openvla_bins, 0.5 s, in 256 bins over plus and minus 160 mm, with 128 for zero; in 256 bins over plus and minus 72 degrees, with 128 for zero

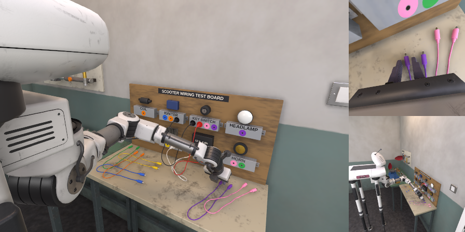R 223 309 848, 34 66 67, 78 20 -59, 26. Base. Camera 563, 3 -95 -30

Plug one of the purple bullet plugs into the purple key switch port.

128 132 130 128 128 128 0 128 128 128
